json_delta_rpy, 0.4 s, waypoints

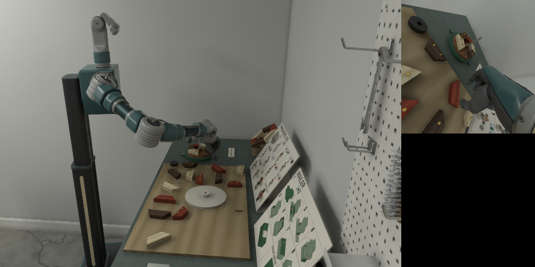R 579 -114 960, 33 1 -94, 0 100 1, 25, tips 15 19 124, 15 75 125, 6 43 74, -10 40 66, -21 39 59. Base. Camera 328 -1614 1648, 11 93 -35, 99 -12 0

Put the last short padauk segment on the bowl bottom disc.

{"arm": {"position": {"x": 59.3, "y": -143.3, "z": -29.2}, "rotation": {"roll": -0.5, "pitch": -2.8, "yaw": -7.1}, "grip": 0.27, "thumb": {"thumb_x": 0.1, "thumb_y": -0.1, "thumb_z": 0.0}, "index": {"index_x": 0.0, "index_y": 0.2, "index_z": -0.1}, "middle": {"middle_x": -0.1, "middle_y": 0.1, "middle_z": 0.2}, "ring": {"ring_x": -0.1, "ring_y": 0.0, "ring_z": -0.5}, "little": {"little_x": 0.3, "little_y": -0.1, "little_z": -0.1}}, "base": {"forward": 0.0, "left": -0.1, "turn_left": 0.0}}
